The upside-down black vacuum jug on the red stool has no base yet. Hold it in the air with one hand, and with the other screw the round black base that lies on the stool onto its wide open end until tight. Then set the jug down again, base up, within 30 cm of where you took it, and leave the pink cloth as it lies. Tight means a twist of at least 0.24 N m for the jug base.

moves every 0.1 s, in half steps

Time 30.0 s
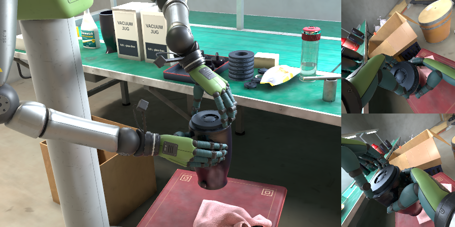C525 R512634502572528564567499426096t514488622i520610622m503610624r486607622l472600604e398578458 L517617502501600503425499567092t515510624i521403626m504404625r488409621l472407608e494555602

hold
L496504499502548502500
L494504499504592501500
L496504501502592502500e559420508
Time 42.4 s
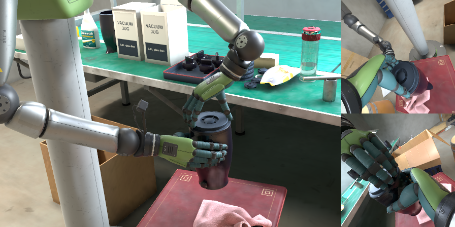C525 R512634501572527563566499425096t514488623i520610622m503610623r487607622l472600604e398578458 L516617502500600500600500505092t517510624i520404625m503404625r488409622l472408608e499536562

Rt498526502i501472506 Lt492478504m503505501
hold
L498500500500506500500t491478503
L498502500500514500500
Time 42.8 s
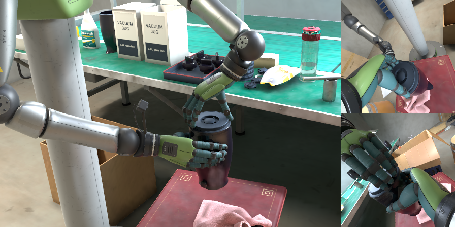C525 R512634501572528563566499425096t515488623i520610622m503610623r487606622l472600604e398578458 L516617502500600500600500505091t517510624i520403625m503404625r488409622l472408608e499536561

L496502503502522502500
L496500501502518502500
L498500500t490478503i500513501
hold
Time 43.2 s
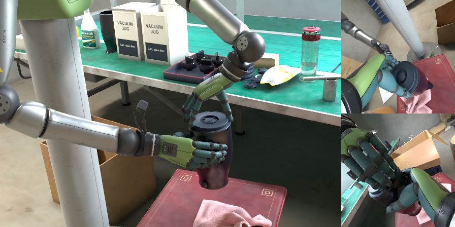C525 R512634501573527563566499425096t515488623i520610622m503610623r487606622l472600604e398578458 L516617502499600501600501496091t517510624i520403625m504404625r488409622l472408608e497535558

hold
L498500500500498500500t493484503i500510501m502504500
L498498500500492500500t498495501i500503500m501501500
L498498500500492500500t501500500i500499500m499500500r500499500
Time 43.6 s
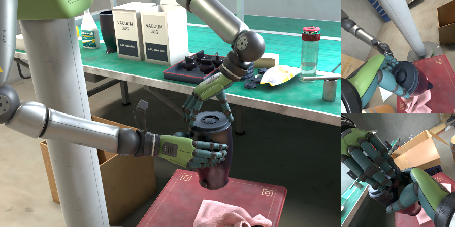C525 R512634501572527563566499425096t515488623i520610622m503609623r487606622l472600604e398578458 L516617502500600501600500500092t514511623i521404625m505404625r488409622l472408608e498536560

L498498500500494500500t502501500i499498500m499499500r500498500l500498499
Lt502501500i499498500m499498500r500497500
L500498500500492500500t500501499i499498500m500497500r500497500l500497499
L502500500500460500500t500504498i500496500m500492500r500493500l500494498e520502547
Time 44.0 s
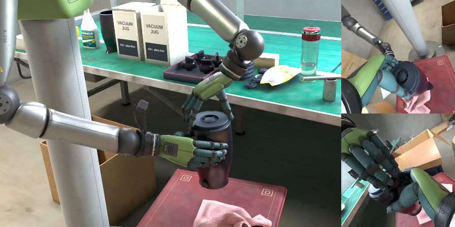C525 R512634502572527564567499426096t514488622i521610622m503609623r487607622l472600604e399578457 L515617502500600501600500505096t517513623i520401625m504402625r488407622l472406607e500536562

L502500500498434500500t499504498i501494499m500492500r500489500l500492496e530508584
L502498502498450500500t499503498i501494499m500493500l500492496e522508567
L500498500498480500500t499499500r500492500
Lt499496502l499494497
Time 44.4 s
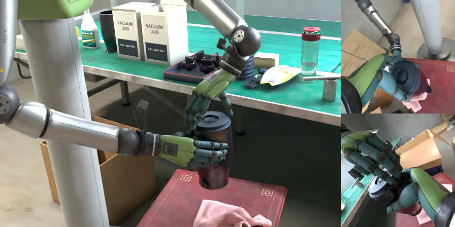C525 R512634501571528564567498426096t514488622i521610622m503610623r487607622l472600604e399578457 L516616501500600500593500537096t515516621i521393624m504393625r487395622l472398604e504537574

hold
hold
hold
L502502502500500502500t500494502i500506502m500506500r500506500l500504502
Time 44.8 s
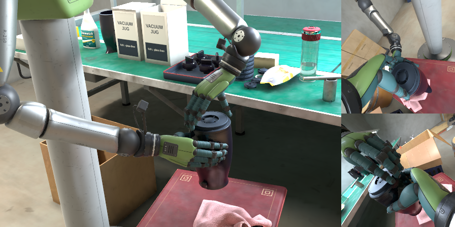C525 R512634501571528564567498426096t514488622i521610622m503609623r487607622l472600604e399578457 L516617501500600500593500537096t515513623i521393624m504393625r487393622l472395602e504537574

L505502503498500502500t500489502i500511502m500512500r500511500l501508504
Lt500488501i500511501m500512500r500512500l501508504
Rt500526502i500473506 Lt500499500i500506500m500501500r500506500
Lt501492502i500503501m500498500l500502501
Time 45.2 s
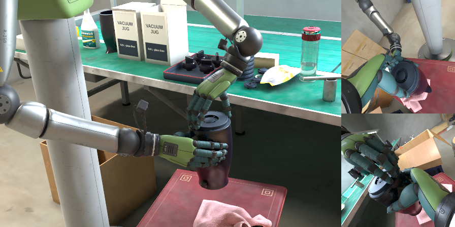C525 R512634501571528564567498426096t514488622i521610622m503610623r487607622l472600604e399578457 L516617502499600499593501537092t515509623i521401625m504402625r488405622l473403606e504537574

L498500500500504500500t501483504i500507502m500501500
L498500500500520500500t501476504i500509502m500504500
L498502500500534502500t500479503i500511502
L498502500500526502500t497478503i501514502m501506501r500502500l500502501
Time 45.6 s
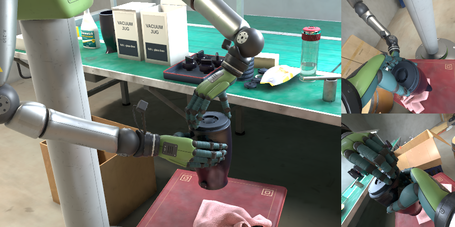C525 R512634501572528564567498426096t514488622i521610622m503609623r487607622l472600604e398578457 L516617502499600499597502525090t518507625i519400625m503402625r488405622l472404606e502537569

R502496500 L496500501t495478502m501506500
Lt493479502
Lt493478502m501505500
Rt501525502 L498502500500506500500
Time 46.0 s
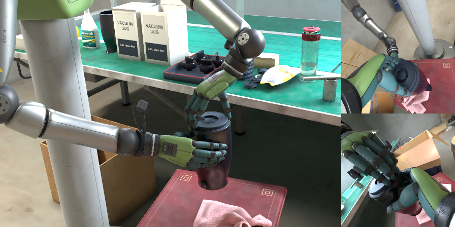C525 R512634501572528563566498425096t514488622i520610622m503609623r487607622l472600604e398578458 L516617502499600499598502522090t518507624i519401625m503403625r488406622l472406607e502537568

L498502502500516500500
L498500500500524500500t493478502i502513502
L498500500502518502500
hold
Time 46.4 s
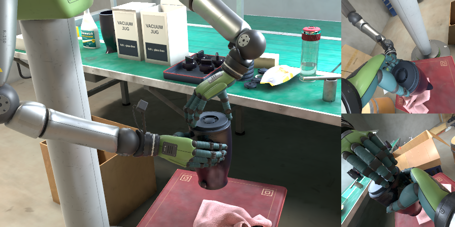C525 R512634501572528563566498425096t515488623i520610622m503609624r487606622l472600604e398578458 L516617502498600500599502511090t517507624i520401625m503403625r488406622l472406607e500536563

L498502502500504500500t492478502m502505500
hold
hold
L498500502500516500500
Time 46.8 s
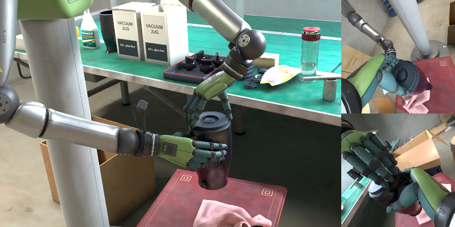C525 R512634501572528563566498425096t515488623i520610622m503609624r487606622l472600604e398578458 L516617502499600500599501511090t516507624i520401625m504402625r488406622l472406607e500536564

L500500502500528500500
L498500500500524502500t491478502i503513502
hold
Rt497525502i500473506 Lt487478502
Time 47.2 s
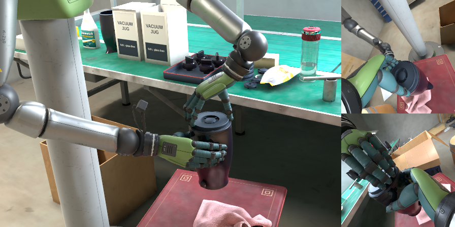C525 R512634501573528562565498424096t517488623i520609622m503609624r487606622l472600604e398579459 L517617502498600500600502500090t518507624i520401625m503402625r488406622l472406607e498535559

hold
L498500500500504500500t492484502i502510501m502504500
Rt496525502i501473506r502490502 L498500500500502500500t497494501i501503501m501501500
L498498502500500500500t501500500i500499500m500499500r500499500
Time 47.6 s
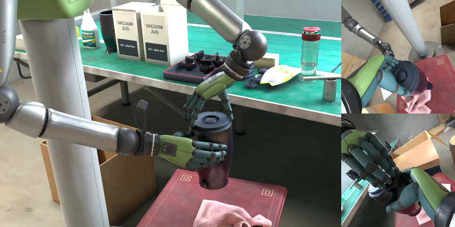C525 R512634501573528562565498424096t516488623i519609622m503609624r487606623l472600604e398579459 L517617502498600500600502501091t518508624i520401625m503402625r488406622l472406607e498536559

L498498502500500500500t500501500i500498500m500498500r500498500l500499499
Lt499501500i500498500m500498500r500497500l500498499
L498500498t499501500i500498500m500497500r500497500l500497499
L498498498t499504499i500495499m500493500r500493500l500494498
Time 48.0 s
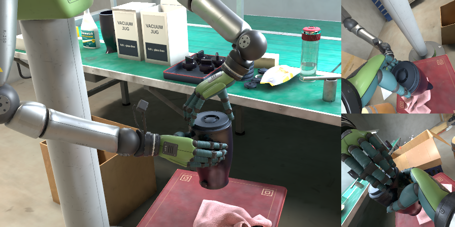C525 R512634501572527564567498426096t514488623i520609623m503609624r487606622l472600604e398578457 L516617502499600500600501502096t519511624i520398625m503400625r488404622l472404606e499536560

L500488500t497511495i500491496m500489497r500486497l500491495
R500500502500498500500 L500474502t496512494r500486497
R498502511500496500500 L503454505500496500500t497504497i501494497m501494498l500493496e529476533
R495506526500492500500 L508440511500492500500t499499500i501496498e536468546
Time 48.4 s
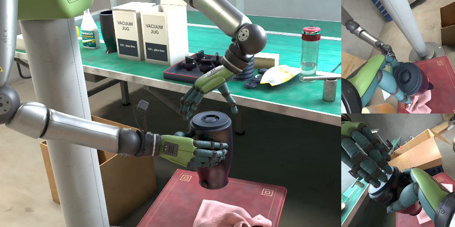C525 R512634502571528565568498427096t514488623i520609623m503609624r487606622l472600604e399578457 L516611502499600500600501502096t515521619i520393624m503389623r487389619l473398603e502533564

R490512549500484500500 L519440523500484500500i501496498
R487518568498478500500 L525448534500478500500t500498501l499496497
R486522580498476502500 L531456541500472502500l499496497
R484526583498474502500 L533462542500468502500
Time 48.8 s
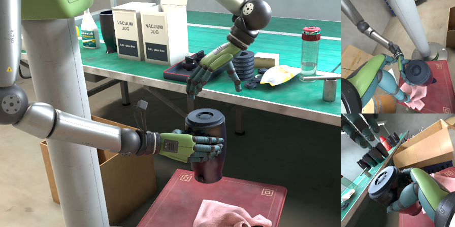C525 R509638516560529575578499438096t514488623i520609623m503609624r487606622l472600604e404579458 L522599509499600500598501518096t515517620i521393624m504388623r487388619l473394601e509528579

R488536570500478500500 L533468542500468500500
R492548549500484500500 L530470539500472500500
R495558526 L522476528500480500500e509484545
R498560511 L514486518498488500500e506488527
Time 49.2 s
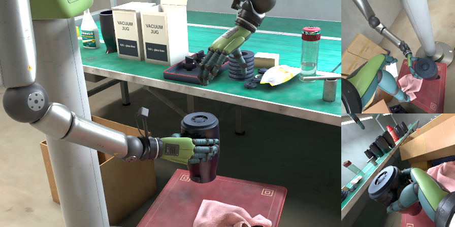C525 R506648528550529581585499448096t514488623i520609623m503609624r487606622l472600604e414580463 L528593517499600500593501538096t515517620i521393624m504388623r487388619l473394601e512525592

R500548502
R500532500 L503500504500498500500
R500514498
hold
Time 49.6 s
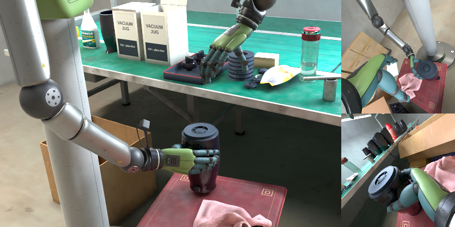C525 R506656528550529581585499448096t514488623i520609623m503609624r487606622l472600604e420581468 L529592518499600499592501540096t515517620i521393624m504388623r487388619l472394601e513525593

hold
R500502500
R500508498502500500500 Ll499496497
R500512498504500499500t500525502m500488502r501489502
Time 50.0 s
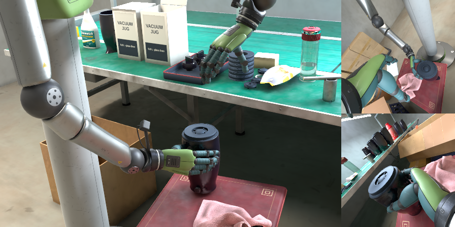C525 R506657528550529582585499448096t514488623i520609623m503609624r487606622l472600604e421581468 L529592518499600499592501540096t515517620i521393624m504388623r487388619l472394601e513525593

R499516496506500499500
R500514498
R502508500504500499500
R498506498
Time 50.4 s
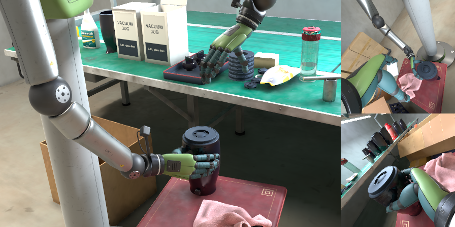C525 R506659528550525583585500448096t516488623i521609623m503609624r487606622l472600604e424581472 L529592518499600499592501540096t515517620i521393624m504388623r487388619l472393600e513525593

R498504498
hold
R498504498500500502500
hold
Rt497519503i499481505m500491501r500492502l501499501
R498502498t499506501i500494502m500497500r500497501l500500501 Ll499496497
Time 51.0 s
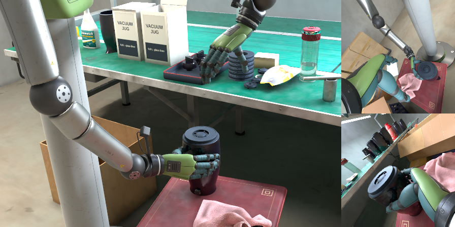C525 R506659528550525583585500448096t516488623i521609623m504609624r488606622l472600604e424581472 L529592518499600499592501540096t515517620i521393624m504388623r487388619l472393600e513525593

R498500498t500499500i500501500m500501500r500501500l500501500
Ri500501499m500502499r500502499l500502499
Rt501499500i500501499m500502499r500502499l500503498
Rt500499500i500504498m500503498r500503498l500504497
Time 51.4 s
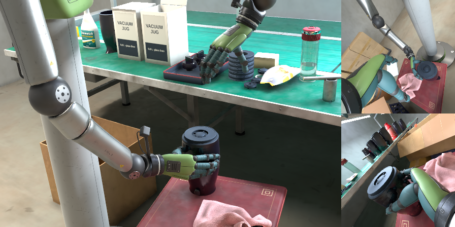C525 R506659528550525583585500448096t516484622i522611622m504610623r488607622l472601604e424581471 L529592518499600499592501540096t515517620i521393624m504388623r487388619l472392599e513525593

Rt500497499i500505497m500506497r500506497l500505497
Rt499490494i499512491m500510493r500510493l500512492
Rt501485489i499516485m500513490r500512492l497520484
R496498493t502487491i499513487r500513491
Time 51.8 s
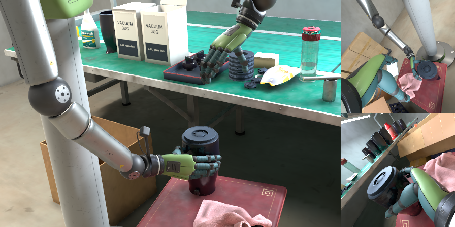C525 R506659528550525583585500448096t516475617i521620616m504620617r488617615l472612596e424581471 L529592518499600499592501540096t515517620i521393624m504388623r487388619l472391599e513525593

R490498482t498494495i500506495r500508494l498510491
R479496466t498499499i500499502m500501500l500502498 Li500496498
R470488451t498501500
R462478436i500497502l501499501
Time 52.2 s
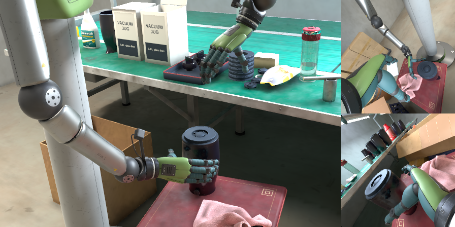C525 R502658521550526583585501448096t515469612i521625611m504625613r487625610l470621588e419580464 L529592518499600499592501540096t515517620i521393624m504388623r487388619l472391599e512525593

R457468429 Ll500498499
R456460427e452468416
R458460435 Ll500499499
R467470450 Ll500501500
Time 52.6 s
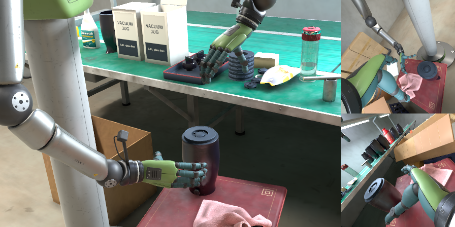C525 R493650506550526582585501448096t515469612i521624612m504625613r487625609l471620589e408574447 L529592518499600499592501540096t515517620i521393624m504388623r487388619l472390598e513525593

R481480467
R493490485
hold
hold
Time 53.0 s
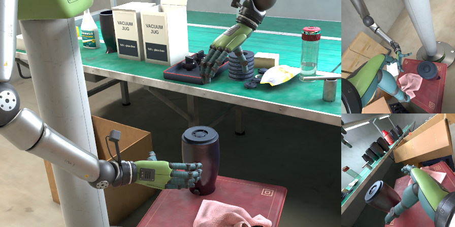C525 R490647501550526583585501448096t515469612i521624612m504625613r487625609l471620589e405572442 L529592518499600499592501540096t515517620i521393624m504388623r487388619l472391598e512525593

R500500500
hold
hold
hold
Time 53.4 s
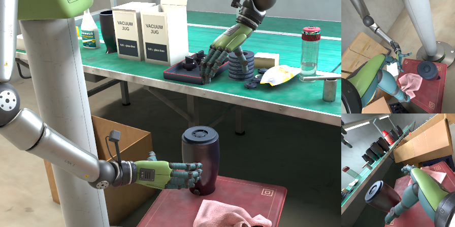C525 R490647501550525583585501448096t515469612i521624612m504625613r487625609l471620589e405572442 L529592518499600499592501540096t515517620i521393624m504388623r487388619l472391598e513525593

hold
hold
hold
hold
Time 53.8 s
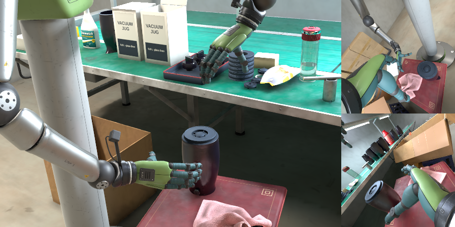C525 R490647501550525583585501448096t515469612i521624612m504625613r487625609l471620589e405572442 L529592518499600499592501540096t515517620i521393624m504388623r487388619l472391598e513525593

done
